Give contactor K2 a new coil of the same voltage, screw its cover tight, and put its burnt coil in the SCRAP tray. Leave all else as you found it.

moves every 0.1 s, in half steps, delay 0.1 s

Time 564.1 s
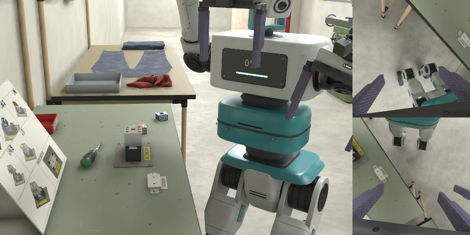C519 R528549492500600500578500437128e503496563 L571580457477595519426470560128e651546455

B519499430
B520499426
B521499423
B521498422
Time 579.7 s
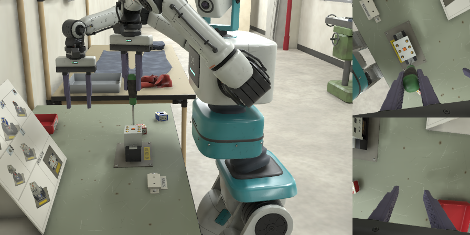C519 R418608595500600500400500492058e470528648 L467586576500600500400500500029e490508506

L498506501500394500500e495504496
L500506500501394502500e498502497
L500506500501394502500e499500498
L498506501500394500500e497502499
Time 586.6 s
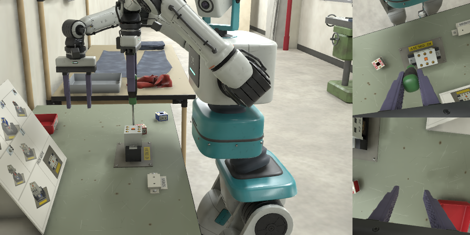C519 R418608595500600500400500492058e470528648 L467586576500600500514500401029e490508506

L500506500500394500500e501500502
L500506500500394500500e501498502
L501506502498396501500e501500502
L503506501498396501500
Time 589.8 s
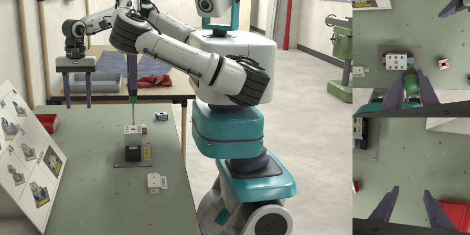C519 R418607595500600500400500492058e470528648 L467585576500600500495500600029e473534503

L500512500502520499500
hold
L500504500
hold
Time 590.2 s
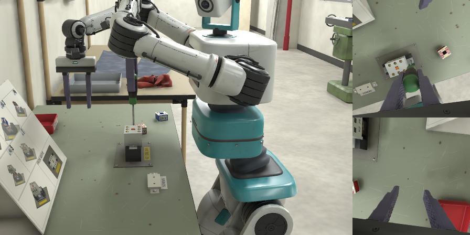C519 R418608595500600500400500492058e470528648 L467586576501600500512500599029e473535503

hold
L500504500500456500500e504488500
L501504502500412500500
L501504502500396500500e508480497
L501504502500394500500
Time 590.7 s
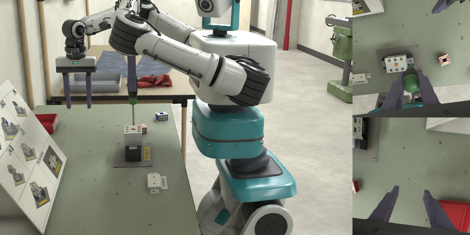C519 R418608595500600500400500492058e470528648 L467586576500600500471500596029e474532502

L501504502500394500500e511476498
L501504502500394500500
L501504502500394500500e511478498
L498504501500394500500
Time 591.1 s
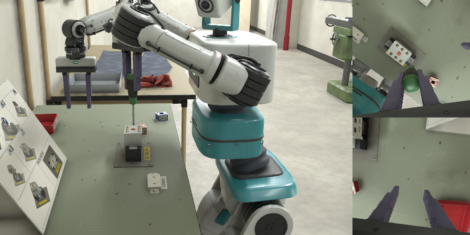C519 R418608595500600500400500492058e470528648 L467586576500600500411500546029e476527502

L498504501500394500500e513474499
L500504500500394500500
L501504502500394500500e519470500
L501504502500394500500
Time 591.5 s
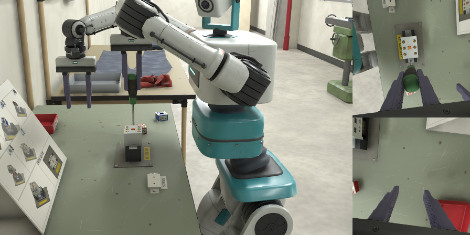C519 R418608595500600500400500492058e470528648 L467586576500600500405500468029e480521502

L501504502500394500500e519472505
L500504500500396500500
L500504500500396500500e522472505
L500504500500394500500
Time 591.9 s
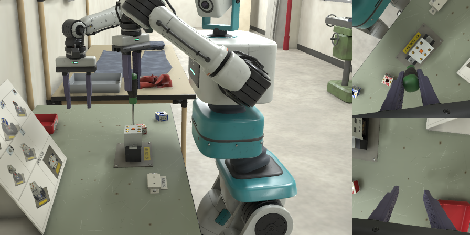C519 R418608595500600500400500492058e470528648 L467586576500600500456500410029e484514503

L501504502501394502500e527470509
L501504502501394502500
L500504500500394500500
L500504500500394500500e514486508
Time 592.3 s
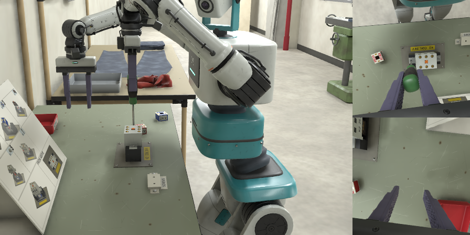C519 R418608595500600500400500492058e470528648 L467586576499600500534500406029e489509505

L500504500500394500500e504496502
L500506500500394500500
L500506500500394500500
L501504502500404500500
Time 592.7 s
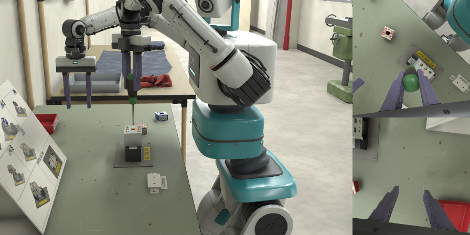C519 R418608595500600500400500492058e470528648 L467586576500600500591500459029e492506507

L501498502500446500500
L500492500500498500500
L500490500500548500500e490506492
L500494500500584500500e478516488
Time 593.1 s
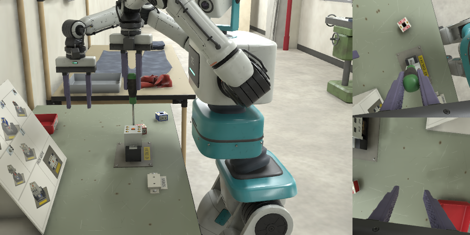C519 R418608595500600500400500492058e470528648 L467585576500600499598500481029e493506507

L500498500500600500500
L498500501500602500500e473528486
L498500501500602500500
L501500502500602500500e476526491
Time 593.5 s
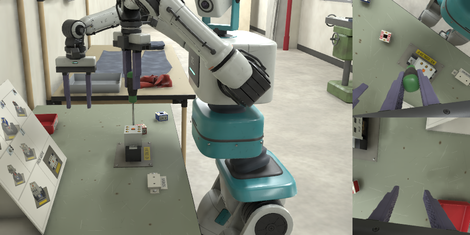C519 R418608595500600500400500492058e470528648 L467585576499600500559500419028e486512504

L501500502500602500500
L500500500499602498500e480528494
L500500500499600498500
L501500502500600500500
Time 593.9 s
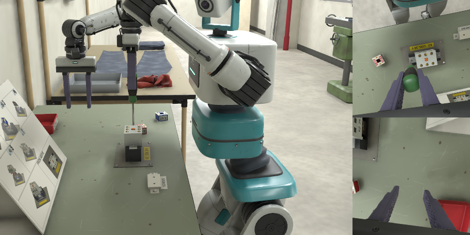C519 R418608595500600500400500492058e470528648 L467585576500600500484500401028e481518503

L501500502500602500500e483524496
L500500500500602500500e491514496
L500500500500602500500e492514498
L502500499500602500500
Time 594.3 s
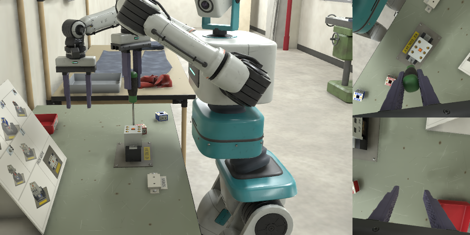C519 R418608595500600500400500492058e470528648 L467585576500600501419500441028e479522502

L502500499500602500500e486524500
L500500500500602500500
L501500502500602500500e490522504
L500500500500602500500
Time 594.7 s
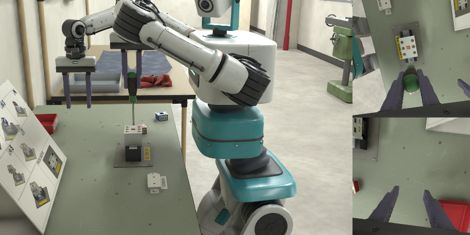C519 R418608595500600500400500492058e470528648 L467585576500600501401500515028e476528502

L500500500500602500500
L500500500500602500500e491518505
L500500500500602500500
L502500499500602500500e497506499
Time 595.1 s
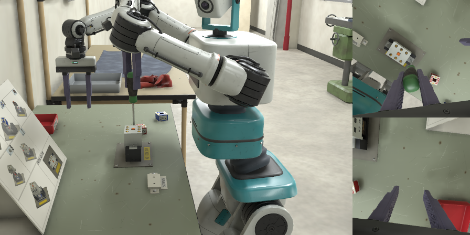C519 R417608595500600500400500492058e470528648 L467585576500600500441500581028e473533503

L499500498500602500500e502494499
L499500498500596500500
L500506500500558500500
L500512500500520500500
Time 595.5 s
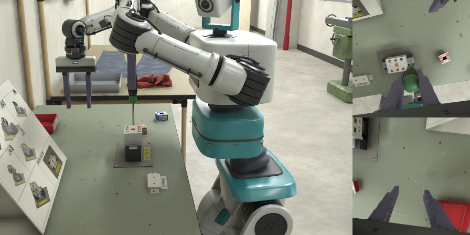C519 R418608595500600500400500492058e470528648 L467585576500600500509500600028e473534503

L500508500
hold
L500504500
hold
L500504500500492500500
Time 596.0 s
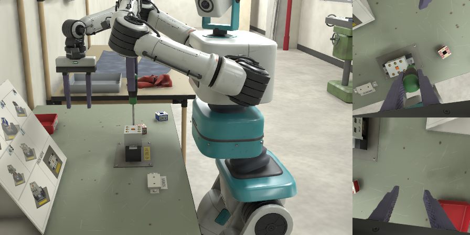C519 R418608595500600500400500492058e470528648 L467586576500600500513500599029e473534503

L500504500500456500500e505488497
L500504500500416500500
L500504500500398500500
L500504500500394500500e509478495
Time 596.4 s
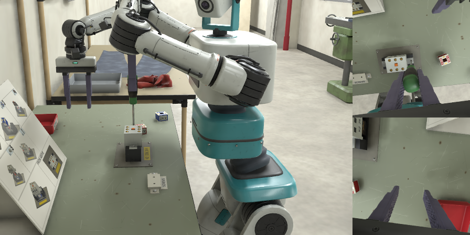C519 R418608595500600500400500492058e470528648 L467586576500600500471500596029e474532502

L501504502500394500500
L501504502500394500500e512476497
L501504502500394500500
L499504503500394500500e513474499
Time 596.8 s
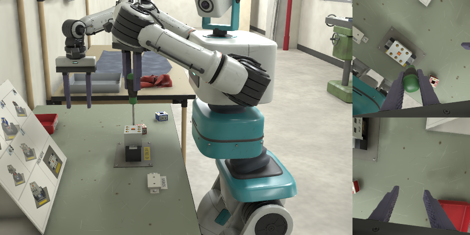C519 R418608595500600500400500492058e470528648 L467586576500600500411500546029e477526502

L499504503500394500500
L499504503500394500500e516472499
L500504500500394500500
L500504500501394502500e519472500
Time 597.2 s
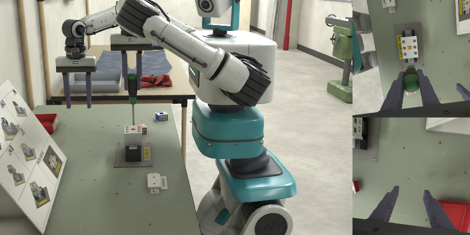C519 R418608595500600500400500492058e470528648 L467586576500600500405500468029e480520502

L500504500501394502500
L498504501500394500500e522472505
L498504501500394500500
L501504502501394502500e524470509
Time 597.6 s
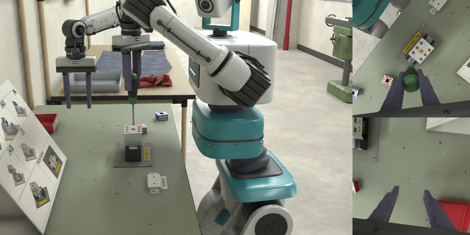C519 R418608595500600500400500492058e470528648 L467586576500600500456500410029e484514503

L501504502501394502500
L500504500500394500500e529470513
L498504501500394500500e522478510
L500506500500394500500e510490505
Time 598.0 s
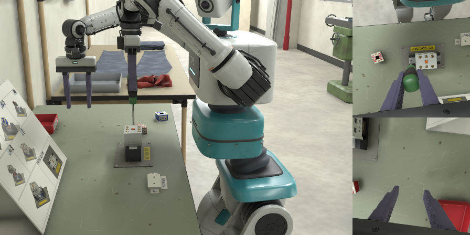C519 R418608595500600500400500492058e470528648 L467586576500600500534500406029e490508506

L500506500501394502500e503498501
L500506500501394502500
L500506500500394500500
L501504502500404500500e528476518
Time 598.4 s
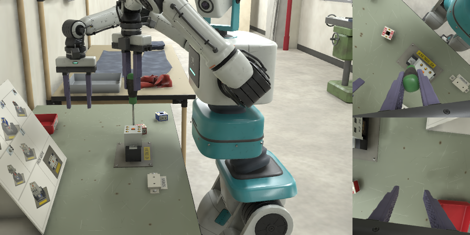C519 R418608595500600500400500492058e470528648 L467586576500600500591500459029e492506507

L501498502500446500500
L500492500500498500500
L500490500500548500500
L500494500500584500500e476520484
